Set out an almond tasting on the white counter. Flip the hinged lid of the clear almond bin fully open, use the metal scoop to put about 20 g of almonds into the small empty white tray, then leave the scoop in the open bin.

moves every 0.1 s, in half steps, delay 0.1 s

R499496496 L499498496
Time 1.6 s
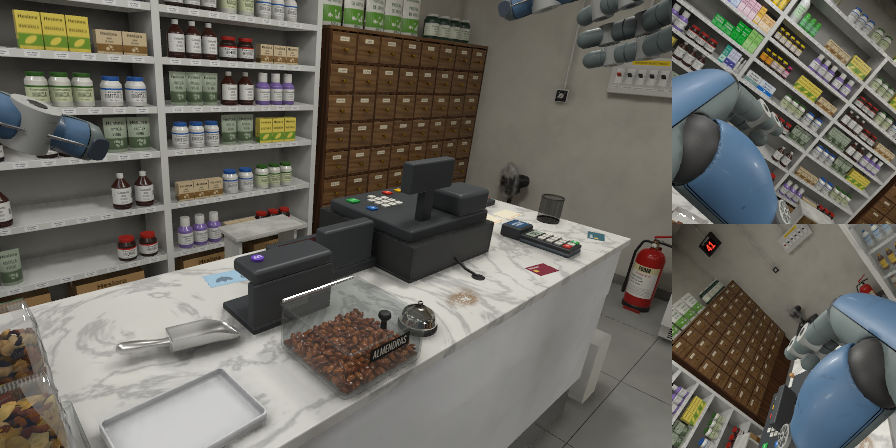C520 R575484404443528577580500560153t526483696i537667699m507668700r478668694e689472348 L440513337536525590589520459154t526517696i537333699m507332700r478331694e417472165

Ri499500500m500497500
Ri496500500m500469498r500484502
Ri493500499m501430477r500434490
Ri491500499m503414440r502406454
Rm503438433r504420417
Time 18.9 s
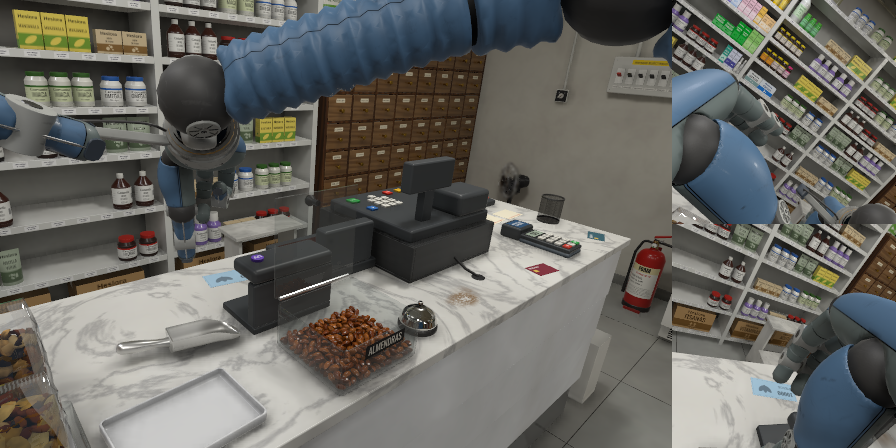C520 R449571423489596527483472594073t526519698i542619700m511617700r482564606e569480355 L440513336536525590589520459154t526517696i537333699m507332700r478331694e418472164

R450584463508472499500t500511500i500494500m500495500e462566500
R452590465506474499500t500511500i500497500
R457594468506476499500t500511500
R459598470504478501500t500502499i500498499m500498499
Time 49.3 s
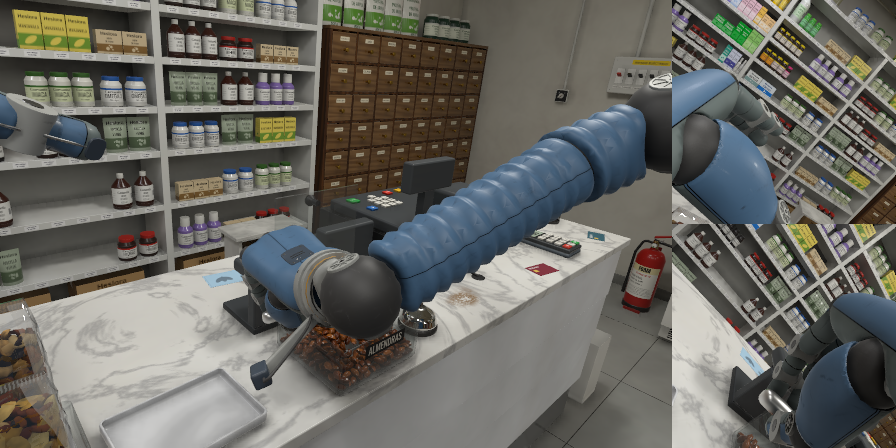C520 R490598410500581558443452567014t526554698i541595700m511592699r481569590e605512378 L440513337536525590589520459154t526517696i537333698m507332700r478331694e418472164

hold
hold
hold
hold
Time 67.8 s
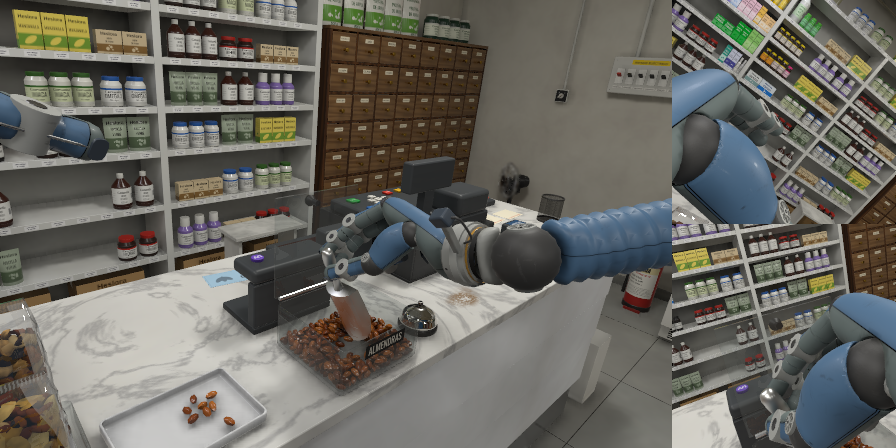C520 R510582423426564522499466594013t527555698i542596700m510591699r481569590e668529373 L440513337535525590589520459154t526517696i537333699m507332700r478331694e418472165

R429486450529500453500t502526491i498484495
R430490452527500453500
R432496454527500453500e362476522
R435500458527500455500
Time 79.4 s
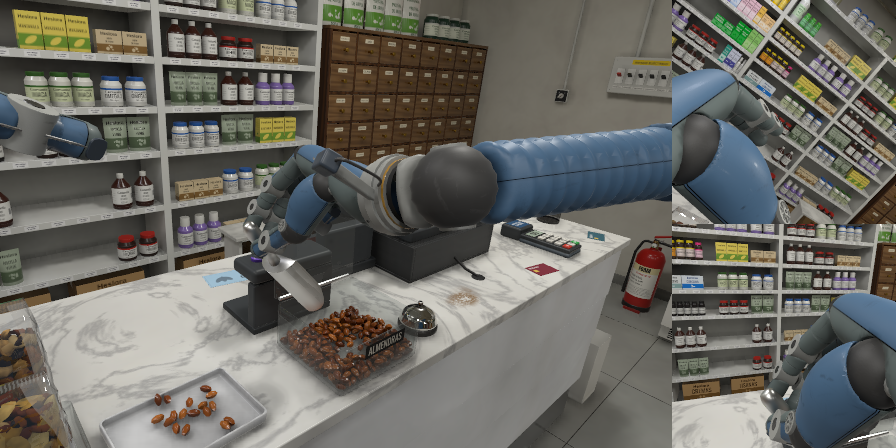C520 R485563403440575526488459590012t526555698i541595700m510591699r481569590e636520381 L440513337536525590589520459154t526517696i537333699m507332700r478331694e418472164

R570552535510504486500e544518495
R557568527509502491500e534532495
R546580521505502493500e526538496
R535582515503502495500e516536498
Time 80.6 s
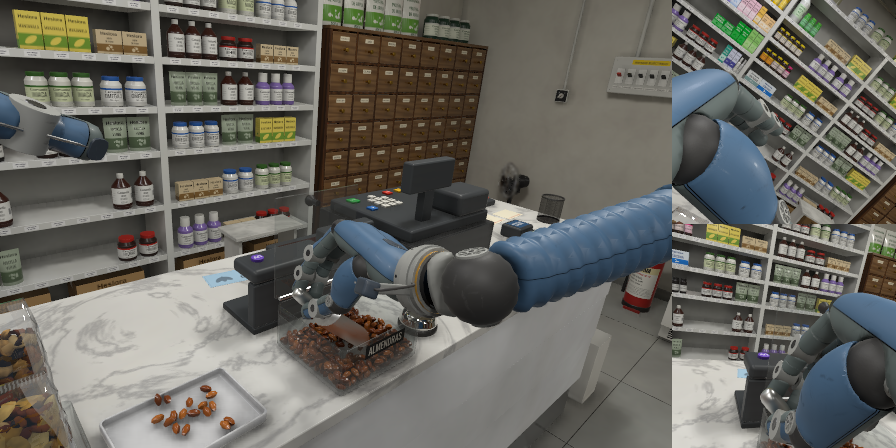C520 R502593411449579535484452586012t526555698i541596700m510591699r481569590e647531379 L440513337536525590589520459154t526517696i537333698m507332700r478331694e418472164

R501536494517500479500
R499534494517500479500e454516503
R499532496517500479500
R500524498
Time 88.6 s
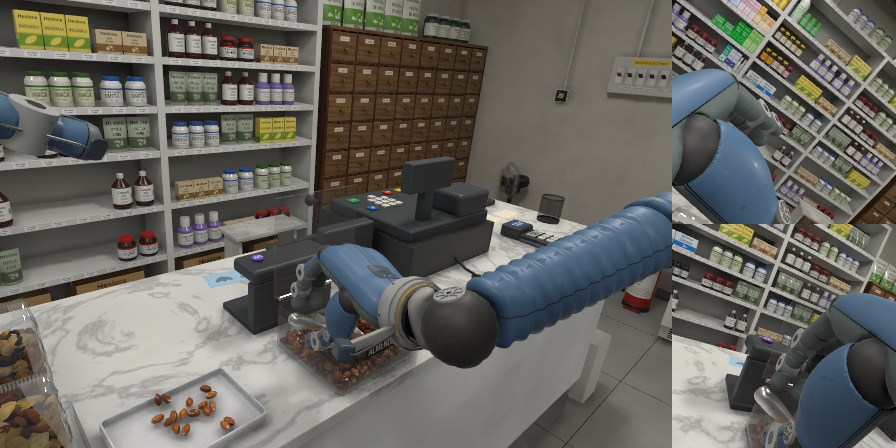C520 R502602411462581545476444580041t526541698i541609700m511609699r481565604e638533380 L440513337536525590589520459154t526517696i537333699m507332700r478331694e418472165

hold
hold
hold
Rr500500501
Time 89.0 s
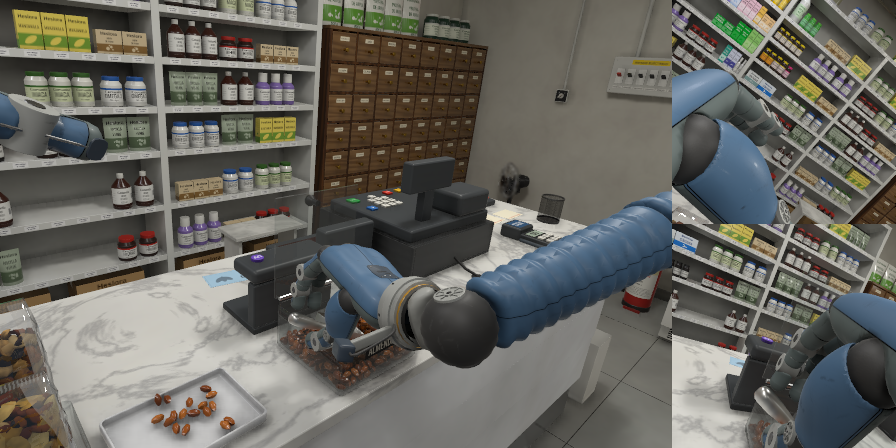C520 R502602411462581545476444580042t526541698i541609700m511609699r482565606e638533380 L440513337536525590589520459154t526517696i537333698m507332700r478331694e418472165

hold
hold
R502494498
R503492495
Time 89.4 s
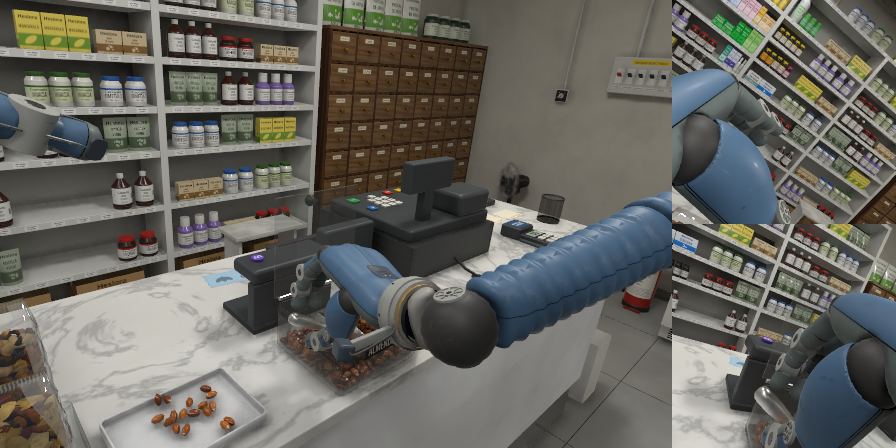C520 R502602411462581545476444580042t526541698i541609700m511609699r482565607e638533380 L440513337536525590589520459154t526517696i537333699m507332700r478331694e418472165

R510478488
R519462479
R526448472
R531440467t500498500i500502500m500502500
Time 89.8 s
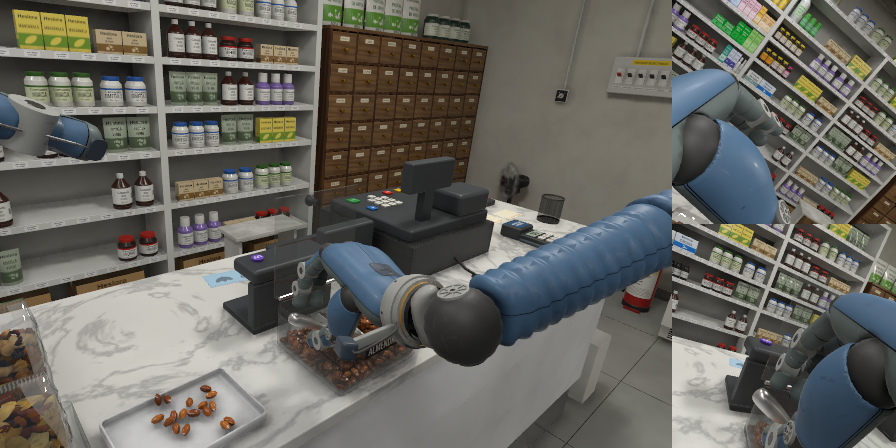C520 R503600410462581545476444580042t526541698i541609700m511609699r482565607e639532380 L440513337536525590589520459154t526517696i537333699m507332700r478331694e418472164

R541436463t500490500i500510500m500510500
R550436460t500482500i500518500m500518500e540482496
R562432454t500476500i500524500m500524500
R571430450500500500500t500474500i500526500m500526500
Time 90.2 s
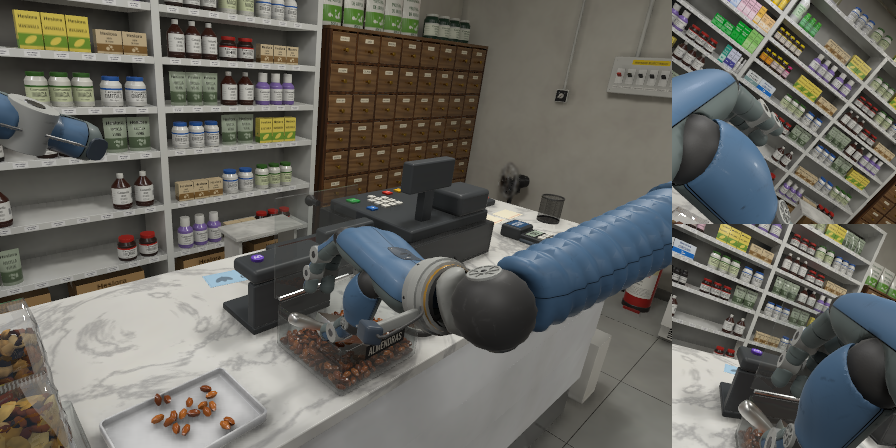C520 R509591404462581545476444579060t526532698i541618700m511618699r482565607e645528380 L440513337536525590589520459154t526517696i537333698m507332700r478331694e418472164

R579428447t501475500i500525500m500526500
R583428446t500473500i500526500m500526500
R583428446t501480499i500524498m500524500
R583430448t500485498i500515498m500516500
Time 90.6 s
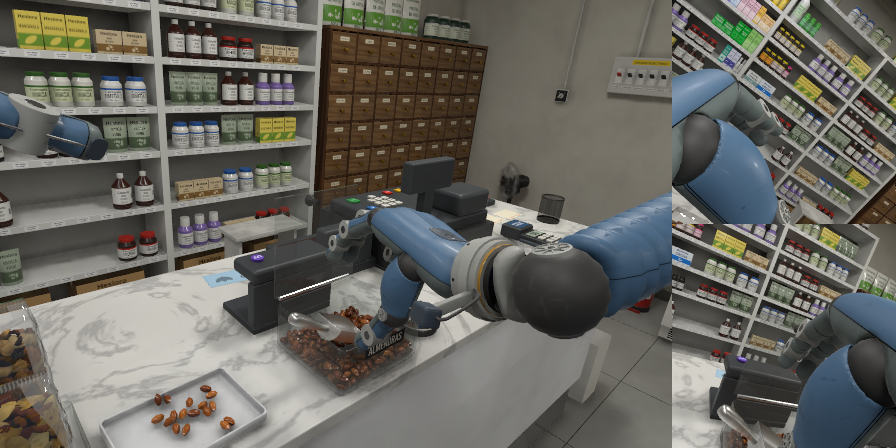C520 R520581396461580545476444579128t527499699i542652700m511652700r482565607e655524378 L440513337536525590589520459154t526517696i537333698m507332700r478331694e418472164

R566444457t500492498e556482485
R542462473e535492490
hold
hold
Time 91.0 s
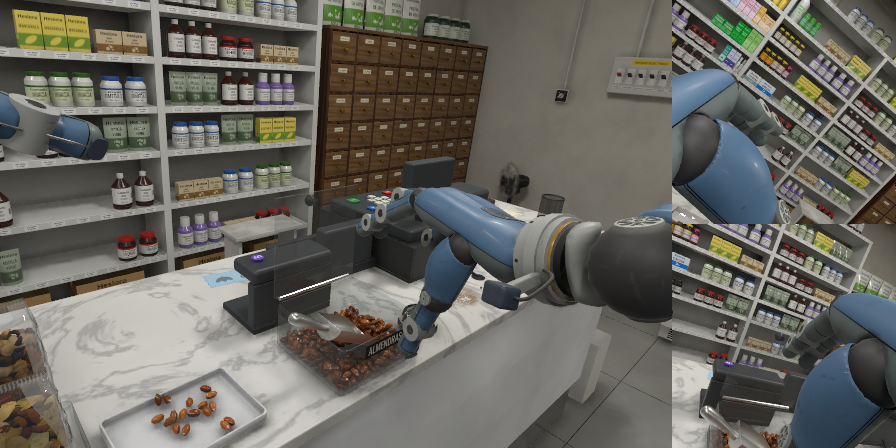C520 R531572389461580545476444579153t526483696i542667698m511668700r482565607e665521374 L440513337536525590589520459154t526517696i537333698m507332700r478331694e418472165

hold
hold
hold
hold
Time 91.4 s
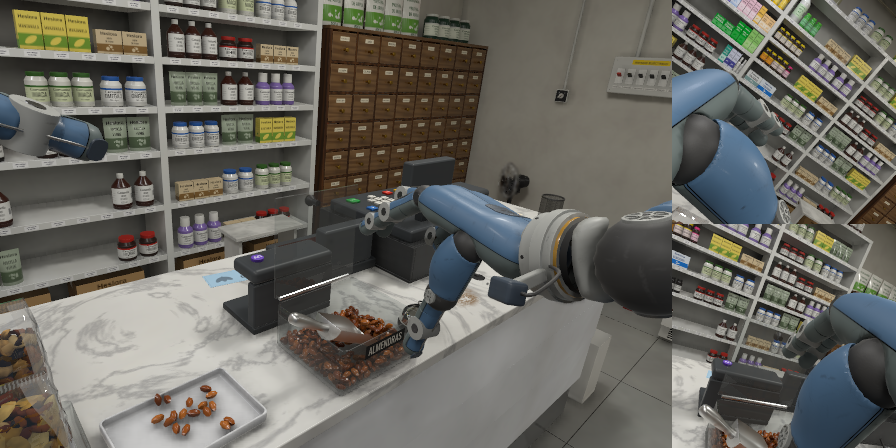C520 R531571389462581545476444580153t526483696i542667698m511668700r482565607e666521374 L440513337536525590589520459154t526517696i537333698m507332700r478331694e418472165

hold
R501496496
hold
hold
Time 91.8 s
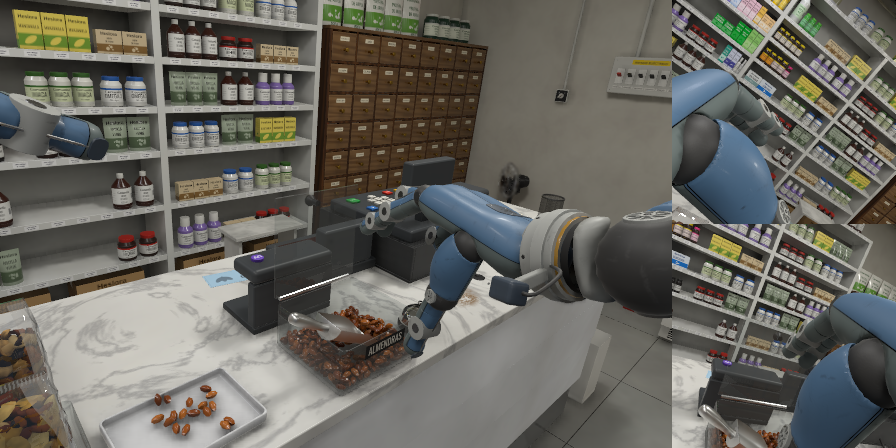C520 R531571389462581545476444580153t526483696i542667698m511668700r482565607e666521374 L440513337536525590589520459154t526517696i537333698m507332700r478331694e418472165

hold
hold
hold
hold
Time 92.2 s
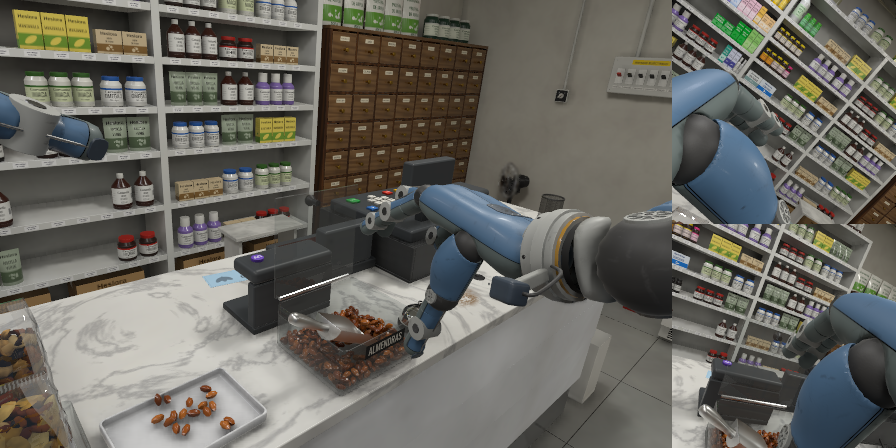C520 R531571389462581545476444580153t526483696i542667698m511668700r482565607e666521374 L440513337536525590589520459154t526517696i537333698m507332700r478331694e418472165

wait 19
R499498496
done
